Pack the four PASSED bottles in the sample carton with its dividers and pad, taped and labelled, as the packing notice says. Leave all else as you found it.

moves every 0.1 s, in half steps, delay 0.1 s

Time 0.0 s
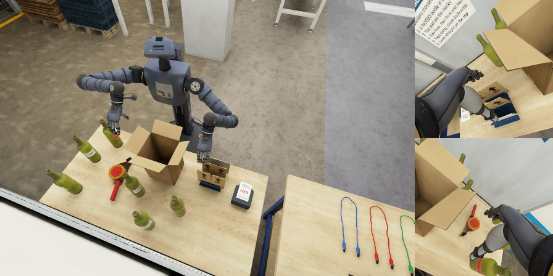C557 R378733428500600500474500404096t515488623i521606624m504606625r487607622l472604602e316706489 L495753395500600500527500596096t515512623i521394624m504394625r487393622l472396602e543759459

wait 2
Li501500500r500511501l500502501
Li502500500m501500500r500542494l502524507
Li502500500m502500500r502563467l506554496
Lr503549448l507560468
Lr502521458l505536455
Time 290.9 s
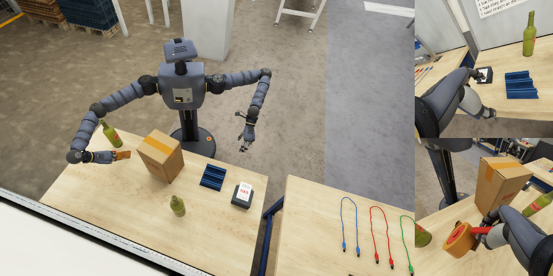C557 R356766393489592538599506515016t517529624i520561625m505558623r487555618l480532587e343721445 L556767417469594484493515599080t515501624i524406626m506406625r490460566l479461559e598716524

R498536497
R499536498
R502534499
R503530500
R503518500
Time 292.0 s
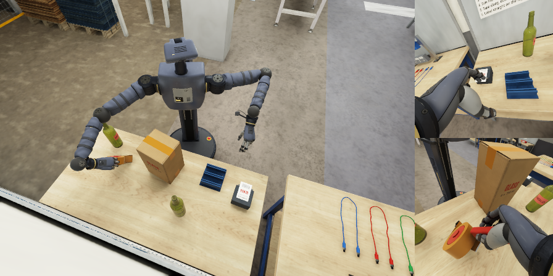C557 R355779392490591539599505514016t517529624i520560625m504559623r487555619l480533586e346727442 L556766418469594483493515599080t515501624i524406626m506406625r490460566l479461559e598716524

Rt500499500i500501500m500501500r500501500l500501500
R500496500t500499500i500502500m500502500r500502500l500501501
R499498498500500500500i500502500
R499506488494500499500
R499516476486500498500t499505500i501500501m500502502r501505502l499511511
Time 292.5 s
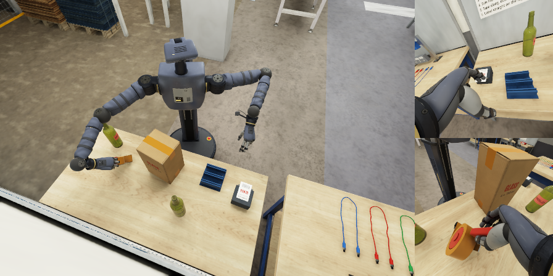C557 R355779392491592539599504514022t517525625i520562625m504561623r487558619l479534587e347727442 L556766418469593483493515599080t515501624i524406626m506406625r490460566l479461559e598716524

R497522467479500496500t499511498i501500500m500502501r501504502l493527522
R495528461476500496500t500516497i500497499m500499500l493524518
R496530460475500497500t502515496i500496498m500494497l495515508
R496534462475500497500t502511498i500496499r500501500
R496536462475500497500t502512497m500492497
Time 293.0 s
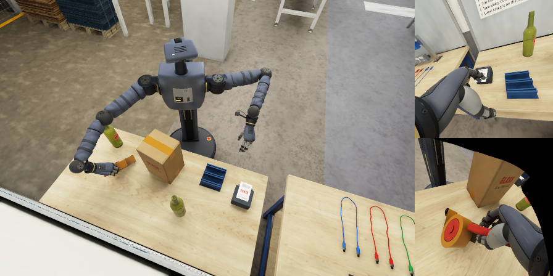C557 R354787381494598521599503514021t515528625i521563625m504566626r488563621l472560609e350729439 L556766418469594483493515599080t515501624i524406626m506406625r490460566l479461559e598716524

R496540465475502497500t502513497i499495499r500498500
R495542468475502497500t503515496i499494498r500498499e503512498
R496544470475502497500r500499500
R496546472475502497500i500493498r500499500
R496548475475502497500t503513497i500494499
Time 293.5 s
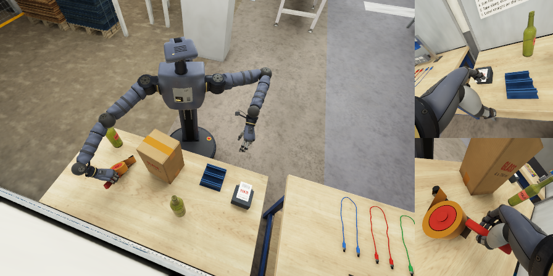C557 R353798371499600498599502512020t515528625i521563625m504562624r488562621l472561609e352733438 L556766418469593483493515599080t515501624i524406626m506406625r490460566l479461559e598715524

R495548478475504497500t503514497i500493499
R497550480475504497500t502514496i499492498
R495552484475504497500m500498499
R497552487476504499500t500511497i500494498
R497546490479504499500
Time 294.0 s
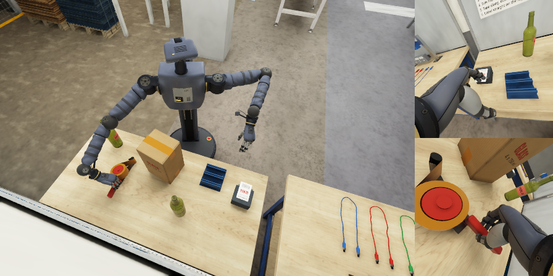C557 R353812365502597476600500508018t517530624i521565626m504561624r488561621l472561609e352741440 L556766418469593483493515599080t515501624i524406626m506406625r490460566l479461559e598715524

R498536491483502498500t500511497i500491497
R499522496i499490497
R500508500497500500500
hold
hold
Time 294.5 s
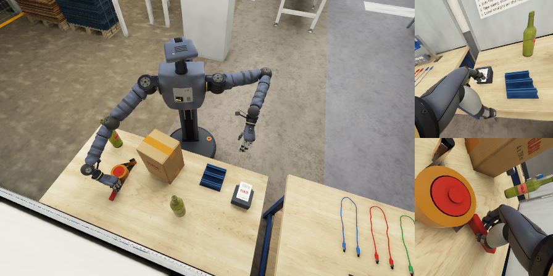C557 R352818363502594466600500507018t517531624i521565625m504562624r488561621l472561609e352746442 L556766418469593483493515599080t515501624i524406626m506406625r490460566l479461559e598715524

R499502498500500500500
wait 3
Rt499510498i500491498
Rt500504499i500496499m500499499
R498502501t500499500i500501500m500501500
Rt500498500i500502500m500502500r500502500l500502500
Rt500497500i500503500m500503500r500504500l500504500
Rt500496500i500503500m500504500r500505500l500505500
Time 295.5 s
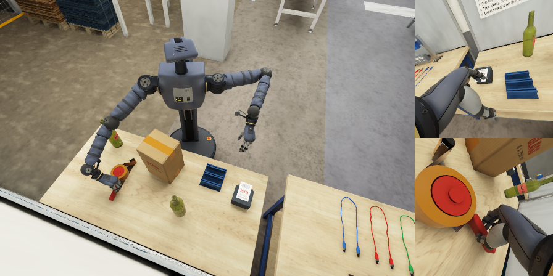C557 R352819363502594465600500507021t517529624i521567626m504563624r488562621l472561609e352746443 L556767418469593483493515599080t515501624i524406626m506406625r490460566l479461559e598715524

Rt499490500i500509500m500510501r500512500l500512501
Rt499484500i500514500m500516501r500516500l500516501
Rt498487500i500511500r500513500l500514500
Rr500508500l500510499
hold
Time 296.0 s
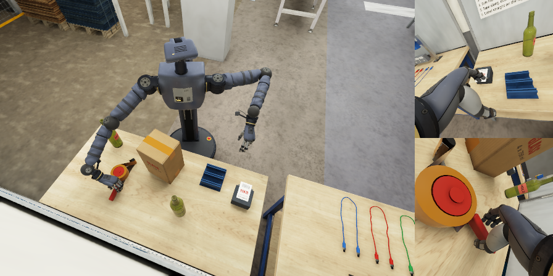C557 R352819363502594466600500507051t516514625i521581626m504579625r488579621l472579610e352746443 L556766418469593483493515599080t515501624i524406626m506406625r490460566l479461559e598715524

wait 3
R500498500
Rm500501501
R500498500
R500498500
R500498500
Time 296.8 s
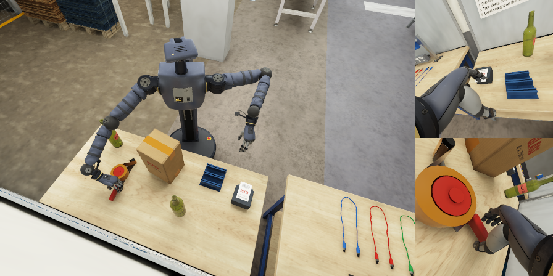C557 R352818363502594466600500507056t515511625i521582626m504582626r488583621l472584609e352746443 L556766418469593483493515599080t515501624i524406626m506406625r490460566l479461559e598715524

R500498500
R500496500
R501486502
R501472502
R500452500
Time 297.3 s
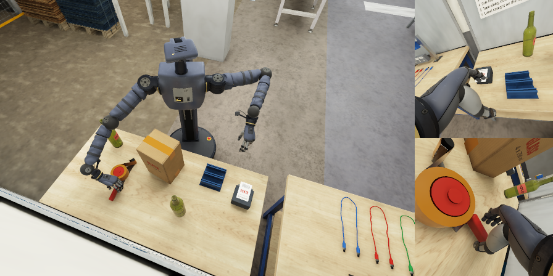C557 R352817363502594466600500507056t515511625i521582626m504582626r488583621l472584609e351745444 L556767418469593483493515599080t515501624i524406626m506406625r490460566l479461559e598715524

R500432500
R500422500
R500418500
R500420500
R500424500e483464508
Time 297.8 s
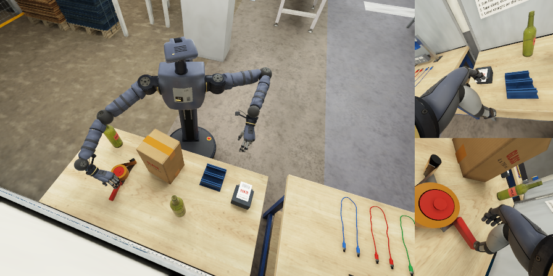C557 R352799363502594466600500507056t515511625i521582626m504582626r488583621l472584609e343738449 L556766418469593483493515599080t515501624i524406626m506406625r490460566l479461559e598715524

R500436500e488470504
R500452500e492478503
R500472500
hold
hold
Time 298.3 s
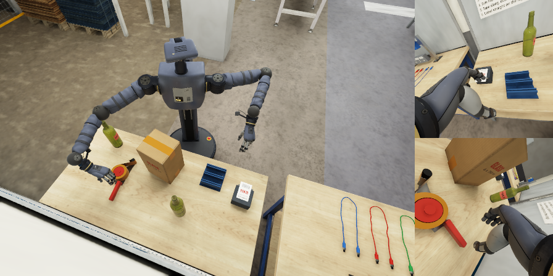C557 R352784363502594466600500507056t515511625i521582626m504582626r488583621l472584609e340731451 L556767418469593483493515599080t515501624i524406626m506406625r490460566l479461559e598715524

hold
hold
hold
R502502499
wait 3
Lt500494500i500504500m500506500
Lt500488500i500510500m500512500
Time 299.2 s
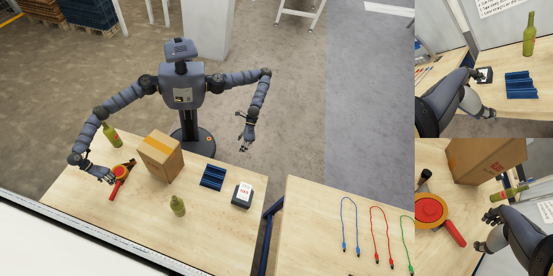C557 R352784363502594466600500507056t515511625i521582626m504582626r488583621l472584609e340731450 L556766418469593483493515599080t515501624i524406626m506406625r490460566l479461559e598715524

Lt500488500i500510500m500511500
Lt500496500i500503500m500505500
Lt500497500i500503500m500502500
Lt500497500i500501500m500502500
Lt500501500i500500499m500501500
Lt500498500i500501500m500502500
Lt501489499i500505500m500505499r500500498l500500498
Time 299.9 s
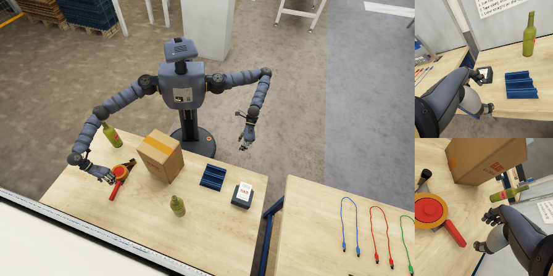C557 R352784363502594466600500507056t515511625i521582626m504582626r488583621l472584609e340731450 L556766418469593483493515599056t515488624i523416626m506418625r490460566l479461559e598715524

Lt500499500i500501500m500501500r500500501l501500500
Lt500503500i500501500m500498500r500500501l500500501
Li500499500
hold
hold
